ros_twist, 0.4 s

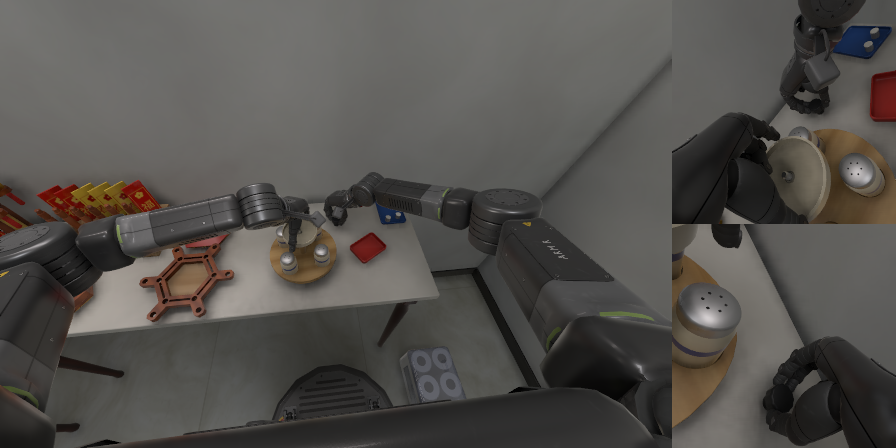R 600 -63 29, 0 0 -100, 76 65 0, 24, tips 14 28 125, 24 67 125, 6 67 125, -10 43 56, -22 42 51. L 475 49 144, 0 0 -100, -94 34 0, 72, tips 15 12 123, 15 -105 124, 6 -43 74, -10 -40 66, -21 -39 60. Base. Head -6 50. Camera 74 -7 653, 63 -6 -78, -10 -99 0

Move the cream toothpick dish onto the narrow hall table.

right_twist: {linear: {x: 0.000, y: 0.000, z: 0.000}, angular: {x: 0.00, y: 0.00, z: 0.00}}
right_gripper: {position: 0.024}
right_thumb: {thumb_x: -0.001, thumb_y: -0.030, thumb_z: 0.006}
right_index: {index_x: 0.001, index_y: 0.013, index_z: 0.002}
right_middle: {middle_x: 0.000, middle_y: 0.018, middle_z: 0.006}
right_ring: {ring_x: 0.000, ring_y: 0.000, ring_z: 0.000}
right_little: {little_x: 0.000, little_y: 0.000, little_z: 0.000}
left_twist: {linear: {x: -0.001, y: 0.001, z: 0.000}, angular: {x: 0.00, y: 0.00, z: 0.00}}
left_gripper: {position: 0.061}
left_thumb: {thumb_x: 0.000, thumb_y: -0.012, thumb_z: 0.005}
left_index: {index_x: 0.000, index_y: 0.026, index_z: 0.004}
left_middle: {middle_x: 0.000, middle_y: 0.000, middle_z: 0.000}
left_ring: {ring_x: 0.000, ring_y: 0.000, ring_z: 0.000}
left_little: {little_x: 0.000, little_y: 0.000, little_z: 0.000}
cmd_vel: {linear: {x: 0.000, y: 0.000}, angular: {z: 0.000}}
head: {pan: 0.00, tilt: 0.00}
